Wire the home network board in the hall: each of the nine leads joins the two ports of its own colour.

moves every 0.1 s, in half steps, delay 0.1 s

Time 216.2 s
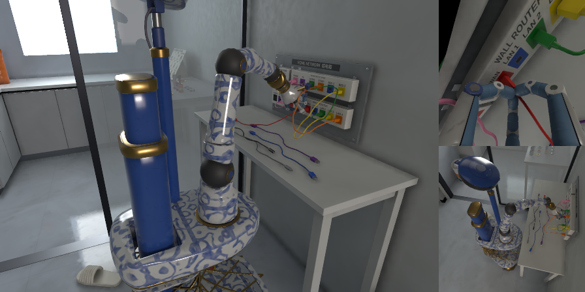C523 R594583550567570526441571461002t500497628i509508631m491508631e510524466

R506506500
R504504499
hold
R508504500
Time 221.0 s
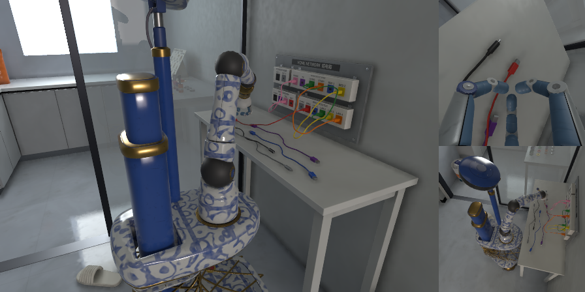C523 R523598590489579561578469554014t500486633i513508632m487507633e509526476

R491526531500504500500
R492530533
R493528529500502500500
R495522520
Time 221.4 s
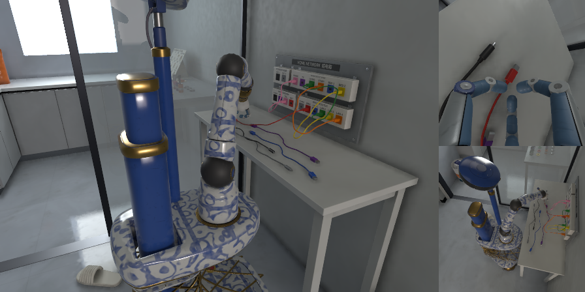C523 R522604596490579561579470553019t500483633i515509632m485509633e510529481

R495522512
R496522509502502500500
R496518509
R496512507
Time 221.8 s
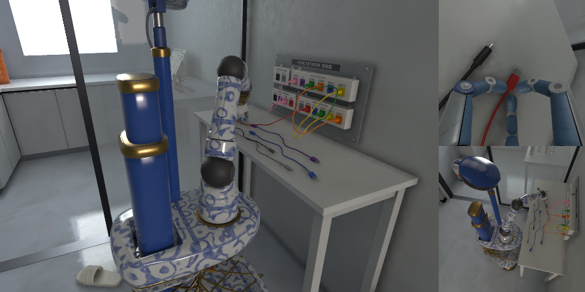C523 R521609599491579561580469552019t500483633i515509632m485509633e511531485

R497504505
hold
R499504502t500499500
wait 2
R500506500t500504501i496498500m504497500
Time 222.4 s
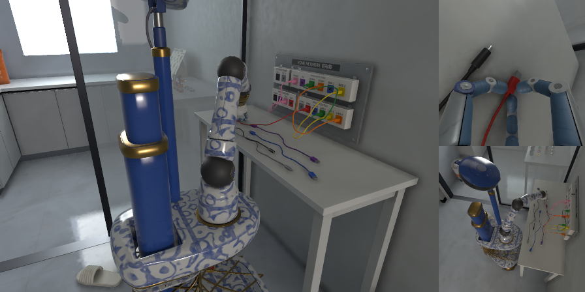C523 R520609600491579561580469552018t500484632i515509632m485509632e511531487

R500508500
R502510500t500504501i496498500m504497500
R502510500t500499500i496497500m500499500
Ri496497500
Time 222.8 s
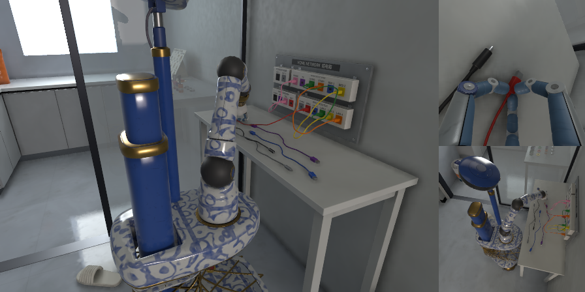C523 R520610600491579561580470552012t500487633i511507633m488509633e511531487

Ri496497500
R502508500t500500501i499500499m500498499
R502504500t500503499i495498497m504496497
R502496500m505496497
R502488500t500504498
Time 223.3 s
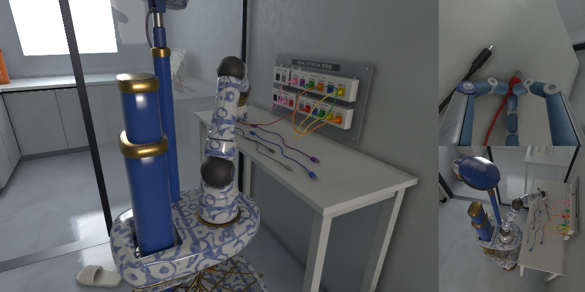C523 R520609600491579561580470551009t500486632i508505632m488508633e511531486

R500478500i496498497m506496496
R500472500t500505498i496498498m506496496
R502474500t500503499i498499499m503498498
R502482500i497498499m504497498
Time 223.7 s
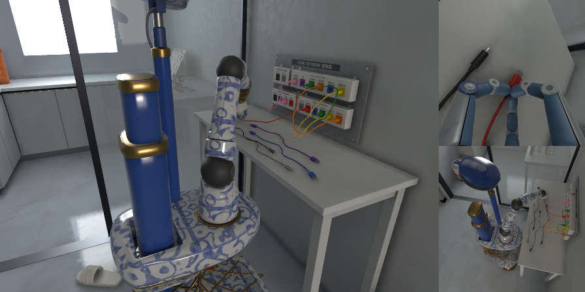C523 R520605600491579561580469552003t500489632i505503630m491506631e510531485

R500492500t500504498i496498498m505496497
Rt500505497i495497497m506495496
hold
Rm507495495
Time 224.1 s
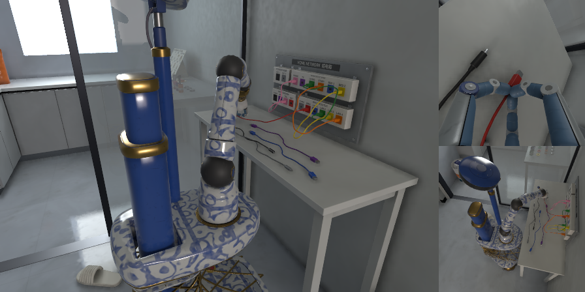C523 R520603600491579561580469552002t500489632i504502630m491506632e510530485

R501498498t500506497
R502490485498508500500
R506480467498518500500
R514464441496532501500
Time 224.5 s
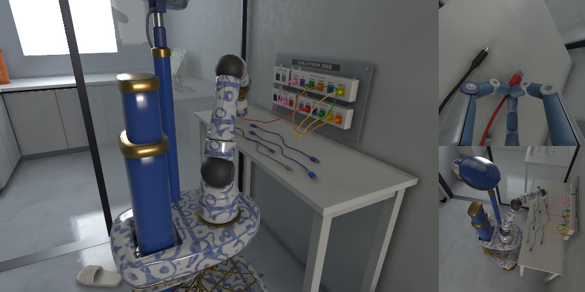C523 R521602598493579561582470548002t500489632i504502630m491506632e509530484

R525452417496544501500t500506496i494497496m508494494
R534446405499552502500t500507495i493496495m509494493
R542446403500554502500t500508495i492495495m510493493
R554452410502558501500t500508494i492495494m510493492
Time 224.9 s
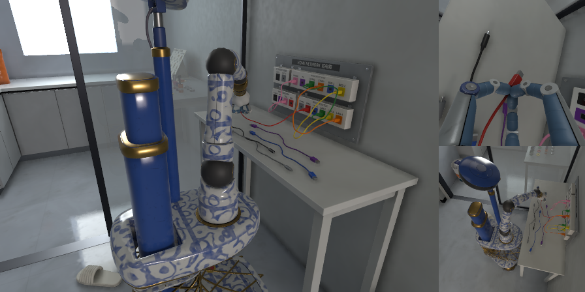C523 R527592580511580560594472520002t500489633i504503630m491506632e503524468

R563456422506560499500m511493492
R568466444506562499500t500509494i491495493
R569474462505562497500
R572482484507562494500
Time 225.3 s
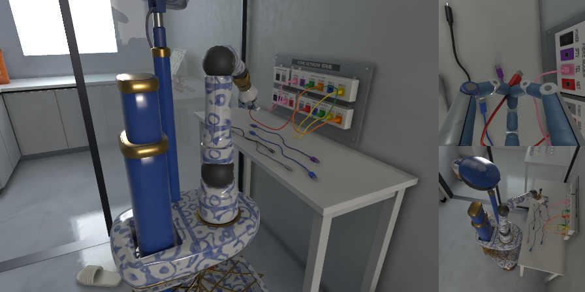C523 R541584565536577552593472478001t500489633i504502631m491506633e501521454

R576488499508560492500
R579494519511556487500
R579500534512552483500
R578502540510544483500
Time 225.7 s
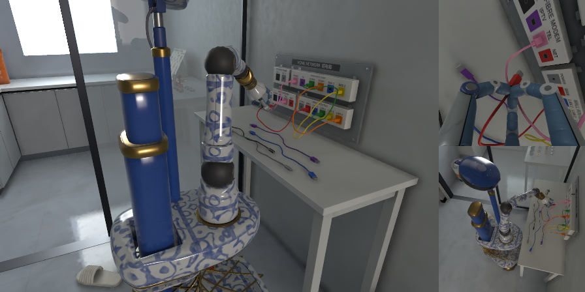C523 R558582566560571537574469440001t500490633i504502631m491506633e502522462

R574502539509532485500
R557502531506518490500
R538502519503508495500
R521500509
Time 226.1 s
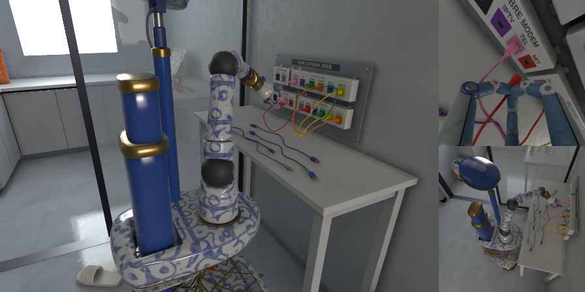C523 R571582573571564527558467425001t500490633i504502631m491506633e504527477

R511500503t500507496i494497496m508494494
hold
hold
Ri494496496
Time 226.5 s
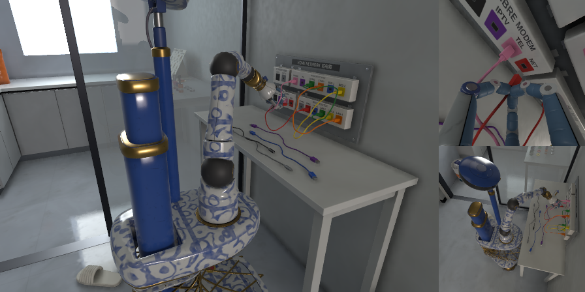C523 R574582573572564527557467425001t500490633i504503631m491506633e505527480

hold
R500500502
R503500503495500497500
R507500504488498495500
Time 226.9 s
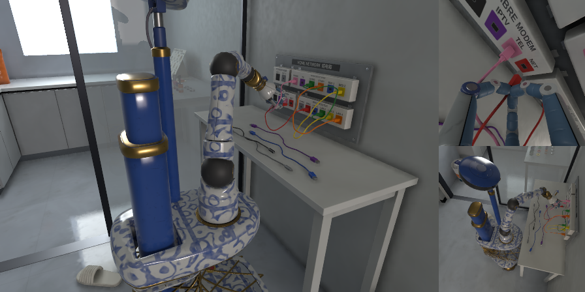C523 R574582574572564527557467425001t500490633i504502631m491506633e505527480

R512500507488498495500
R517500508493498496500
R518500508
R516498506e499506513
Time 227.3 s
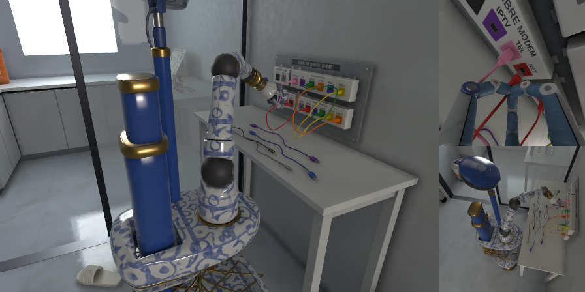C523 R576582575574563524557460428001t500490633i504502631m491506633e506529483

R512500505
R507500502
R508500500t500508494i493496494m510493492
R506500500t500509494i492495494m511493492
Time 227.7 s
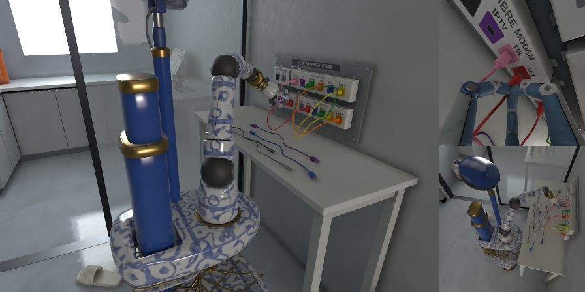C523 R578582576574563524557460428001t500490633i504502631m491506633e506530485

Rt500509493i491495493m512492490
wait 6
R511500501
R515502502
R516502504
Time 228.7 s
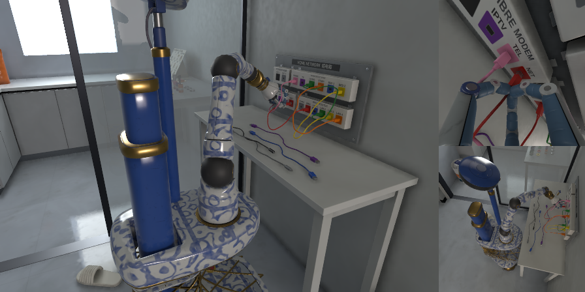C523 R579582576574563524557460428001t500490633i503502631m491506633e506530485

R516500504
R518502506
R522502505
R524504504
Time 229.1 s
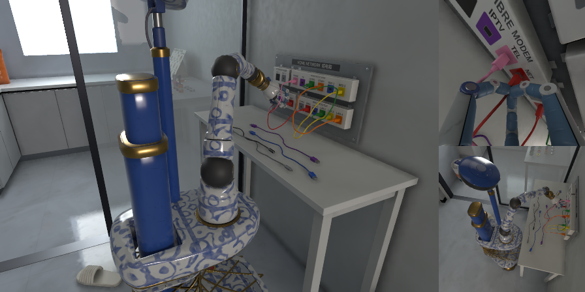C523 R579582577574563524557460428001t500489633i503502630m491505633e506530486

R522506505
R524506504
R528506505
hold
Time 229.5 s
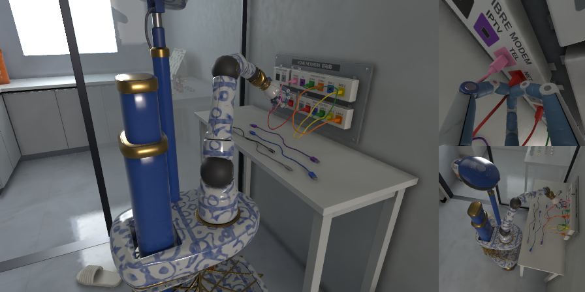C523 R581582577574563524558460429001t500489632i503502630m491505633e507531486

R526506504
R517504502
R508502500
R506502500
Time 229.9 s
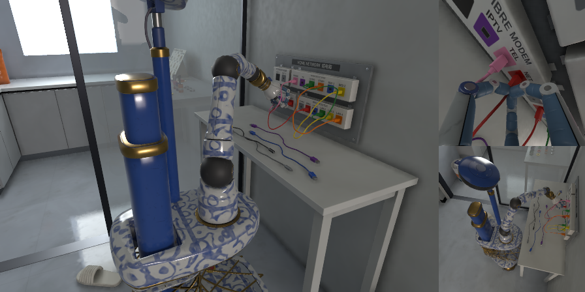C523 R581582577574563525558460429001t500489632i503502629m491505633e507531486

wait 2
R508502498t500509495i493496495m511494492
R503502497t500504498i499500499m505497496
R503502497498502500500t500499500i507504502m499501499
R499502496t500497500i509506503m496502500
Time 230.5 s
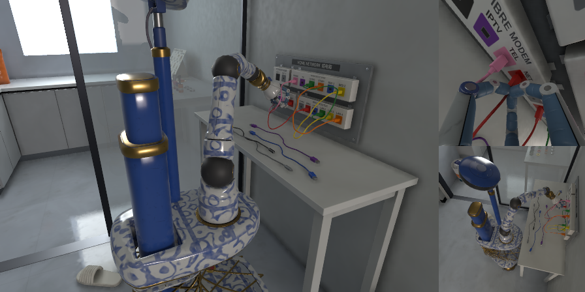C523 R580582577574563524557460428001t500489632i504502630m491505633e507530486

R485500491t500496500
R465496484500498500500
R433492471499490504500t500498500
R408490461497480511500i501500500
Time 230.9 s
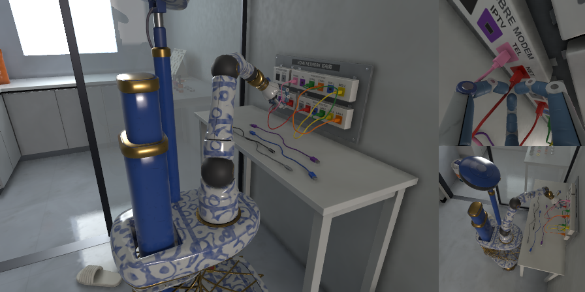C523 R577582575574563524557460429013t500485632i512507633m488507633e505529484

R401492459492468517500t500501500
R410500463489458521500t500501500
R426506467485452524500
R438508474483450523500
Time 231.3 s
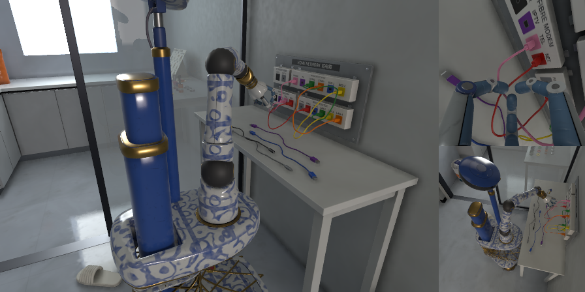C523 R557581567561571535575463445014t500485632i513507633m487507633e502523466

R446516481481446521500
R450522482480444519500
R459536484483440515500
R467546486488436509500
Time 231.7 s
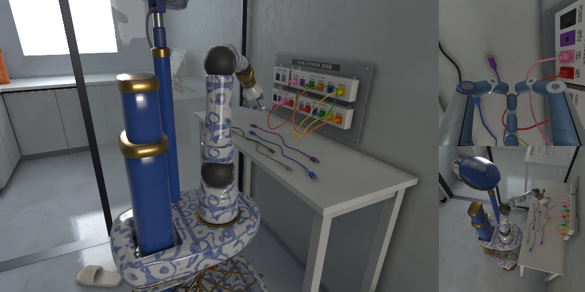C523 R544585563534584543594471483013t500486632i513507633m487507633e502522457

R483548490495432505500
R496544493500432502500
R505536497508434500500
R512526497513436501500
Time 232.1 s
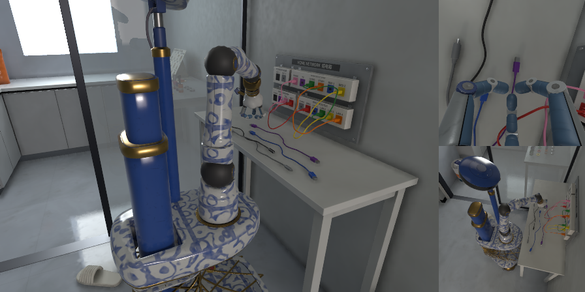C523 R539595561508587549592474530013t500486632i513507633m487507633e503522456

R516518500515444502500
R515514502513454503500
R515508502511468503500
R513504503507480502500
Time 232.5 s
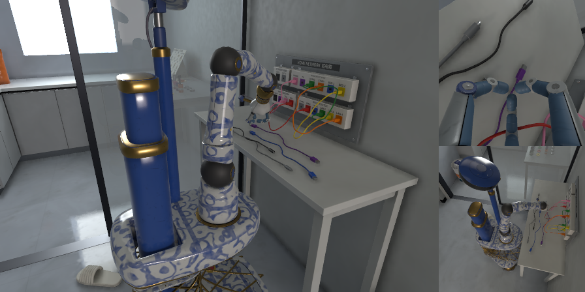C523 R541599561486581556574471561013t500486632i513507633m487507633e506523461

R509504502504490501500
R504502501
hold
hold
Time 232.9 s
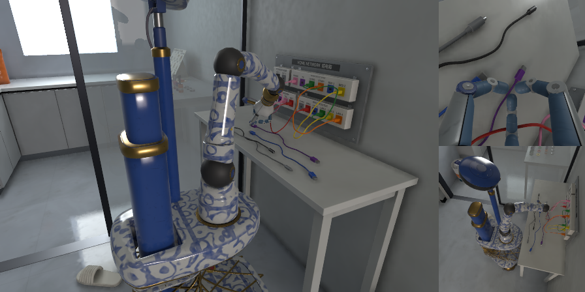C523 R543600561479579558568469566013t500486632i513507633m487507633e508523464

hold
R501506512t500497500i503502500m498502500
R504512526
R505518536500502502500
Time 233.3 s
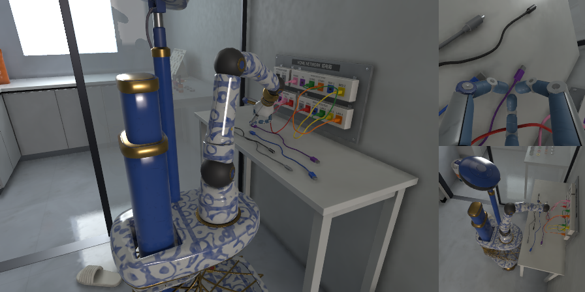C523 R543601563479579558568469566016t500484632i514508633m486508633e509524465

R504522540500504502500
R505522536
R504520526
R502520516
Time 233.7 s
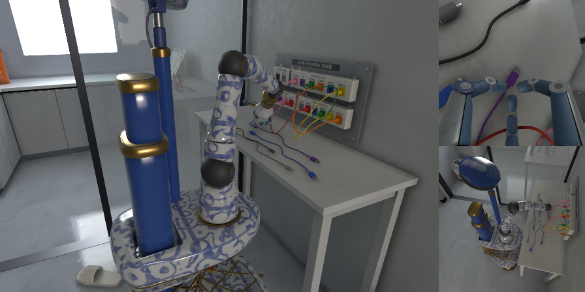C523 R544605571480579558569470565019t500483632i516509633m485509633e512526472

R501520510
R498518507
R496512507
R495506505
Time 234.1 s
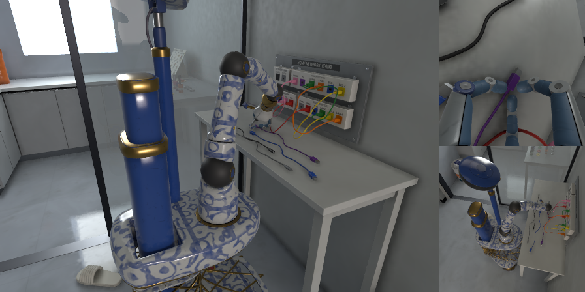C523 R544609573480579558569470565019t500483632i516509633m485509633e513527476

R497504505
R497504503t500499501m499499500
hold
hold
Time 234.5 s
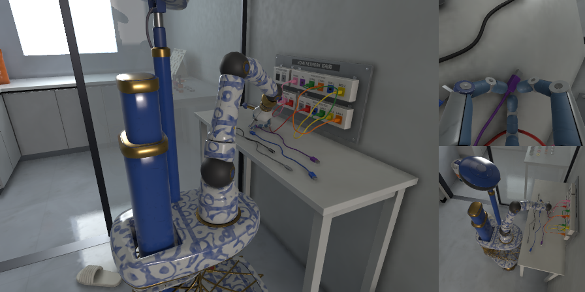C523 R544609573480579558569470565019t500483632i516509633m485509633e513527476

R497506503t500504501i495497500m504496500
R496508501
R496510501t500504501m504497500
R497510503t500504500i495497499m504497499
Rt500504501i495497500m504496500
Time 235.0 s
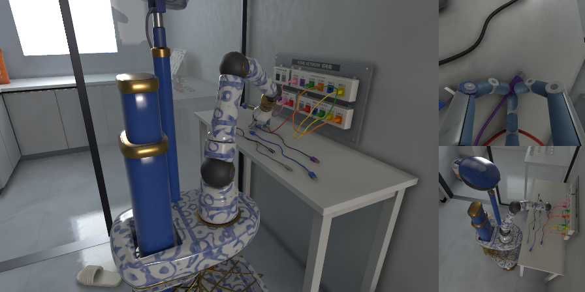C523 R543609573480579558570470565010t500488632i511506633m489507633e513527476

Rt500499500i499500499m500499499
R499506504t500503498i495497497m505496497
R499504504t500504497i494496496m506495496
R499496504
R499486502
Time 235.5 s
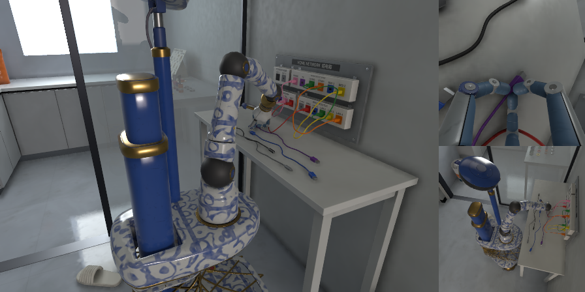C523 R543609573480579558570470565007t500488633i509505632m490507633e513527476

R491476496t500504498i496498498m505496496
R483472492t500504498m505496496
R486476493t500505497i496499498m506495495
R493484496i496498498
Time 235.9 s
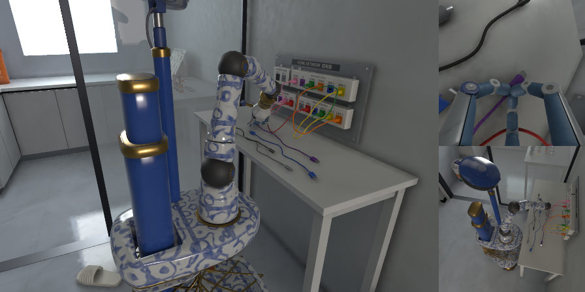C523 R542605573480579558569469565002t500490632i506503630m492506633e511526473

R498490499t500506496i495498497m507494494
hold
hold
hold
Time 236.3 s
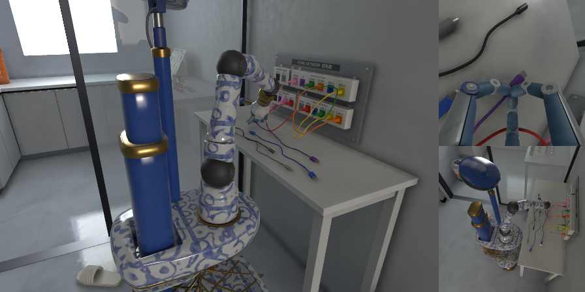C523 R541603572480579558569470565002t500490632i505503630m492506633e510525472

R495498497502510500500
R491496496504520501500
R484492494507534502500
R480490493505546503500
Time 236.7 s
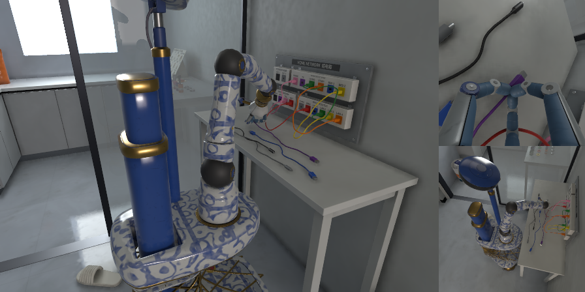C523 R539603572485577562576469557002t500490632i505503630m492506633e509525469

R477484491504554501500i495497497m508494493
R480480495504556501500t500508495i493496495m510493492
R486472503500554502500m511492491
R494464510497554505500i492496495
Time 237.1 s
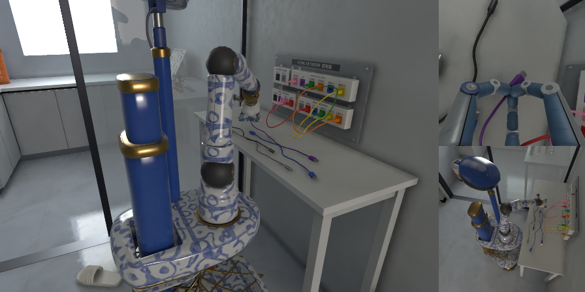C523 R536599571509576565592469523001t500490632i505503630m492506633e503522460

R507458521493556506500
R520450532493560506500i494497496m509493492
R536450547497562503500i493496495m510492491
R547452556504564501500t500509494i492496494m511492490e488520583
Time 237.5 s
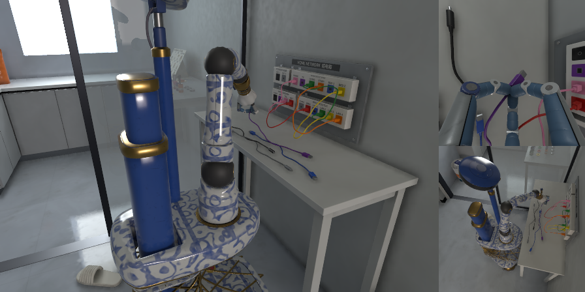C523 R539590576531579553595473486001t500490633i505503630m492506633e502523463

R556464560506564499500
R562476557507562496500
R570488550507554496500
R571494546505542497500
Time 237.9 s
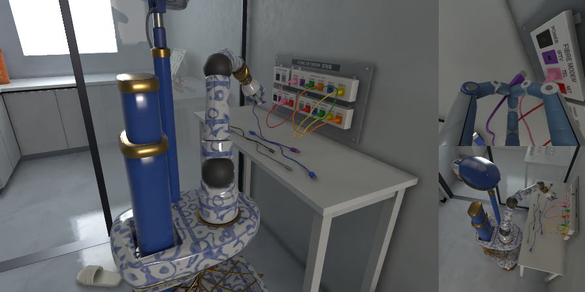C523 R551583587552577537579473445001t500490633i505503630m492506633e500528482

R563498536503528497500
R545500524503514497500
R526500512t500508495i494496496m509493492
R512500505t500506496i495497497m508493493
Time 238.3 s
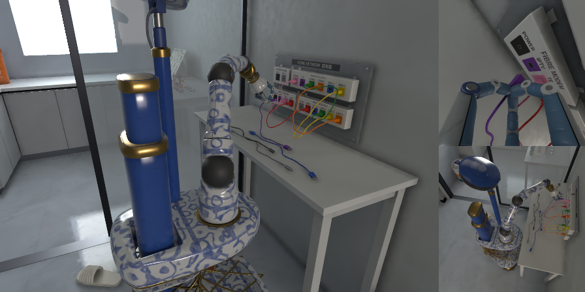C523 R563582594559576529568474431001t500490633i505503630m492506633e502537497

R504500501500500498500
hold
hold
R507498502503504503500
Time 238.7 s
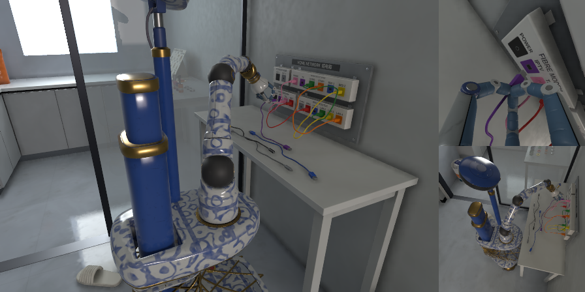C523 R564583594559575528567473431001t500490633i505503630m492506633e502538498

R514498505505506505500
R516500506505504503500
R514500507502502501500
R516500506502502501500
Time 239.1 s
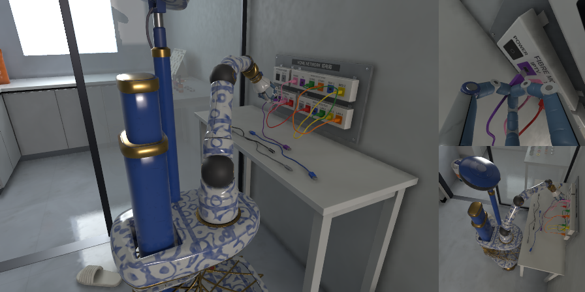C523 R566582595558576529566477428001t500490633i505503630m492506633e504539500

R516500506
R511498503500500500500
R509500502
Rt500507495i494497496m509493492
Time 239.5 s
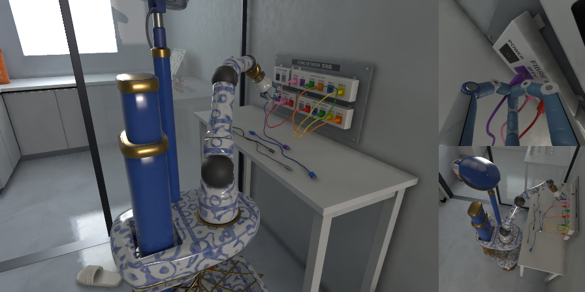C523 R568582596558576529565477428001t500490633i505503630m492506633e505540501

Rt500508494i493496495m510492491
Rt500509494i492496494m511492490
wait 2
R507500502
R513500503
R515502502
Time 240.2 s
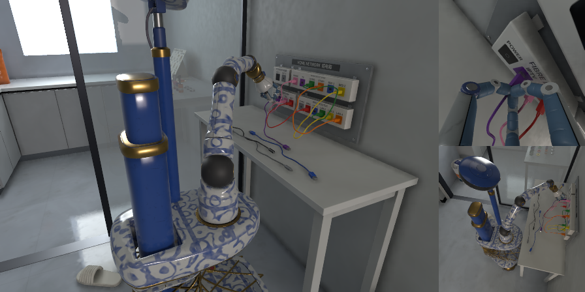C523 R569582597558576529566477428001t500490633i505503630m492506633e506541502

R515502502
R517502504
R517502504
R519502503
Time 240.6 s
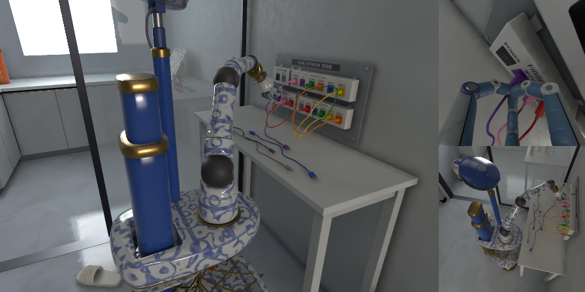C523 R570583597558576529566477428001t500490633i505502630m492506633e507542503

R522502505
R526502504
R528504503
R528504505
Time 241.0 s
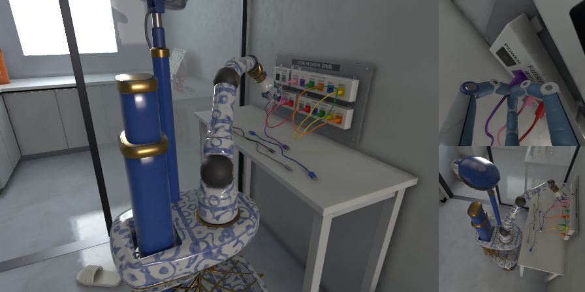C523 R571583598558576529566477428001t500489632i505502629m492506633e507542503

R526502504
R517502502
R510500499
R508500500
hold
